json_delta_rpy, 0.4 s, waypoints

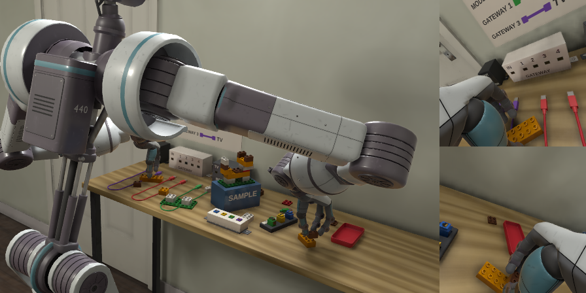R 567 -378 843, 1 -2 -100, 86 -51 2, 20, tips 20 34 153, 30 70 153, 6 81 155. L 635 376 828, 3 1 -100, -87 -48 -3, 46, tips 21 -24 153, 30 -91 154, 6 -91 154. Base. Camera -745 -894 1547, 79 53 -31, 57 -82 5

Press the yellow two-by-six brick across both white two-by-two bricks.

{"right": {"position": {"x": 0.7, "y": 2.7, "z": -4.4}, "rotation": {"roll": -0.7, "pitch": -0.7, "yaw": 4.2}, "grip": 0.04, "thumb": {"thumb_x": -1.8, "thumb_y": 5.5, "thumb_z": -1.2}, "index": {"index_x": 0.0, "index_y": 0.2, "index_z": 0.1}, "middle": {"middle_x": 0.7, "middle_y": -6.6, "middle_z": -2.3}}, "left": {"position": {"x": 3.3, "y": 0.7, "z": -20.0}, "rotation": {"roll": -0.5, "pitch": 1.5, "yaw": 0.0}, "grip": 0.35, "thumb": {"thumb_x": 1.0, "thumb_y": -3.0, "thumb_z": -0.5}, "index": {"index_x": 0.0, "index_y": 1.0, "index_z": 0.0}, "middle": {"middle_x": 0.0, "middle_y": 1.0, "middle_z": 0.0}}, "base": {"forward": 0.2, "left": 0.1, "turn_left": 0.0}}
